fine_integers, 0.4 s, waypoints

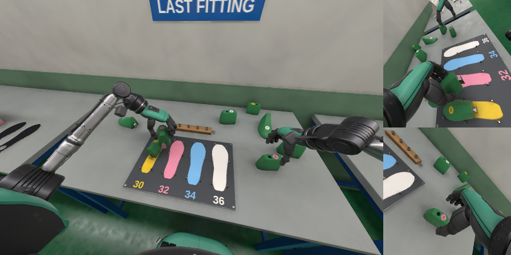R 448 -228 963, -1 0 -100, 98 22 -1, 80, tips 15 -1 125, 21 94 126, 4 94 126, -13 95 121, -28 96 107. L 443 206 965, -14 -6 -99, -34 94 -1, 44, tips 15 -17 124, 21 -75 125, 4 -77 125, -13 -76 121, -28 -73 109. Base. Camera 115 17 1355, 70 15 -69, 19 -98 -1
44828,-22798,96320,-19571,-24518,46,8020,1496,-130,12461,2071,9375,12581,371,9404,12555,-1258,9492,12145,-2760,9597,10656,44310,20596,96473,5196,-29429,583,4440,1535,-1683,12427,2135,-7543,12537,400,-7703,12520,-1261,-7637,12147,-2767,-7267,10931,0,0,0

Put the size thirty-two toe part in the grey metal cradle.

44809,-22817,96323,-19565,-24514,32,8020,1502,-122,12463,2068,9392,12579,375,9420,12556,-1250,9437,12207,-2746,9612,10693,42950,16371,94414,-309,-29916,232,2951,1616,-4670,11631,2093,-5889,12207,415,-6743,12287,-1238,-7255,12082,-2760,-7252,10930,-1,-2,1
